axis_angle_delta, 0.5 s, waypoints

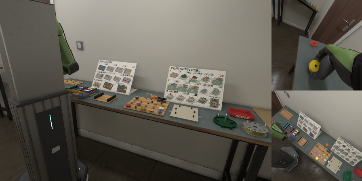R 402 -272 41, 0 -1 -100, 96 -29 1, 40, tips 15 18 124, 24 73 125, 6 73 125, -10 40 61. Base. Camera -952 321 455, 53 -78 -32, -82 -57 3

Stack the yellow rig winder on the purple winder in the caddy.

position: -5.1 0.2 3.0; rotation: 0.95 0.28 0.16 0.6; gripper: 2.7; thumb: 0.1 1.8 -0.4; index: -0.1 -0.9 -0.2; middle: 0.0 -1.0 -0.3; ring: 0.0 0.2 -0.5
base: 0.0 0.0 0.0
